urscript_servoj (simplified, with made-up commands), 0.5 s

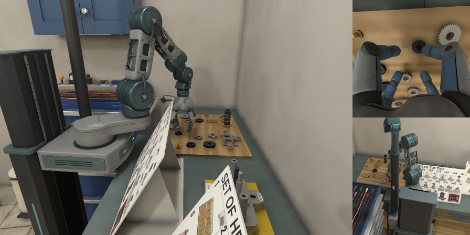R joints -31 -19 6 138 0 35 5, 376 281 868, 1 0 -100, 72 70 0, 67, tips 0 -43 157, 43 0 157, 0 43 158, -43 0 157. Torso joints 573. Base. Camera 447 -700 1292, -10 93 -36, 99 11 0
servoj([-0.5331, -0.3233, 0.1128, 2.4091, 0.0061, 0.6163, 0.0793])
rq_move(148)
set_thumb([0.000, -0.043, 0.157])
set_index([0.043, 0.000, 0.157])
set_middle([0.000, 0.043, 0.158])
set_ring([-0.043, 0.000, 0.157])
set_torso([0.573])
set_base([0.000, 0.000, 0.0000])

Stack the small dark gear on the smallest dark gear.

servoj([-0.5949, -0.3370, 0.1455, 2.4363, 0.0012, 0.5551, 0.1561])
set_middle([0.000, 0.043, 0.157])
set_base([0.000, 0.000, -0.0001])
